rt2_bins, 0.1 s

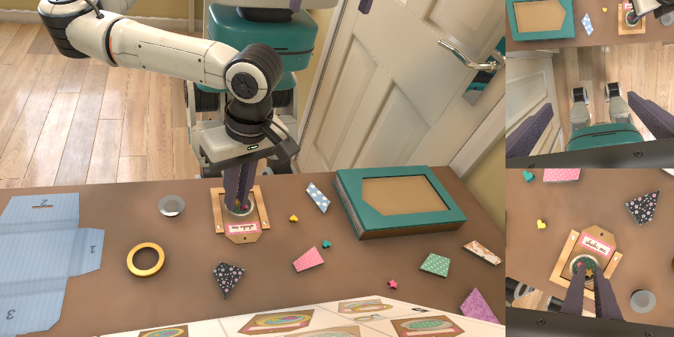R 512 -174 33, 0 0 -100, 23 -97 0, 15. L 319 20 310, 0 0 -100, 0 -100 0, 128. Camera 869 -306 509, -64 28 -71, 26 96 13

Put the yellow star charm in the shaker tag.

0 128 128 128 128 128 128 231 128 128 128 128 128 128 0
